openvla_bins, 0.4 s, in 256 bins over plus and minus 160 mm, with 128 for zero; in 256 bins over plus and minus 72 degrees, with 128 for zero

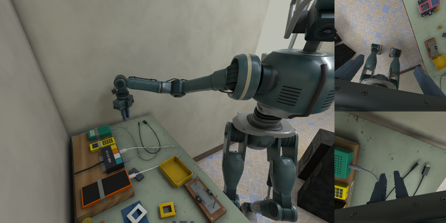R -235 31 872, -1 86 51, 48 -45 75, 17. L 456 0 308, 0 86 51, -99 -8 13, 110. Base. Camera 1343, 0 -86 -51

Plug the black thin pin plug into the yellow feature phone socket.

155 120 152 128 181 160 40 128 128 128 128 128 128 255 128 128 128
